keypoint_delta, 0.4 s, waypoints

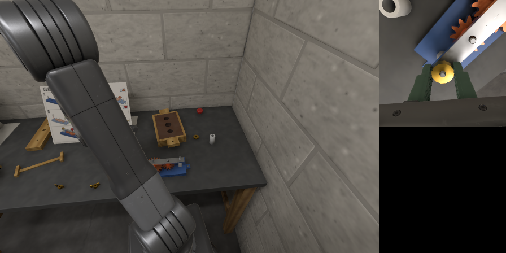R -282 628 438, 0 100 0, 80 0 -60, 28. Base. Camera 705, 0 69 73, 100 0 0

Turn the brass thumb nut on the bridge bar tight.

R500499500539500491461500509 B500501500
